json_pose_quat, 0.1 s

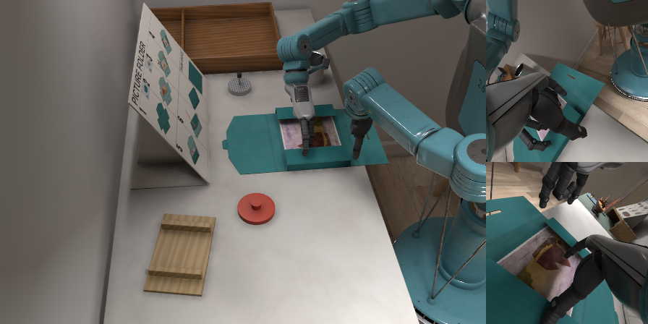R 509 -221 18, 1 2 -100, 22 98 2, 96, tips 15 -37 106, 20 89 126, 4 130 108. L 426 -96 71, 12 14 -98, 49 85 18, 54, tips 16 0 125, 15 -94 125, 6 -44 74. Base. Camera 955 696 931, -21 -68 -71, -95 31 -2
{"right": {"position": [0.509, -0.221, 0.018], "rotation": [0.003, 0.109, 0.994, 0.012], "gripper": 0.096, "thumb": [0.015, -0.037, 0.106], "index": [0.020, 0.089, 0.126], "middle": [0.004, 0.130, 0.108]}, "left": {"position": [0.426, -0.096, 0.071], "rotation": [0.042, 0.259, 0.961, 0.083], "gripper": 0.054, "thumb": [0.016, 0.000, 0.125], "index": [0.015, -0.094, 0.125], "middle": [0.006, -0.044, 0.074]}, "base": [0.000, 0.000, 0.000]}

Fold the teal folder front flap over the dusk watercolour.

{"right": {"position": [0.508, -0.222, 0.015], "rotation": [0.002, 0.109, 0.994, 0.008], "index": [0.020, 0.086, 0.125]}, "left": {"position": [0.419, -0.076, 0.081], "rotation": [0.059, 0.317, 0.938, 0.129], "gripper": 0.055, "thumb": [0.015, 0.001, 0.124]}}
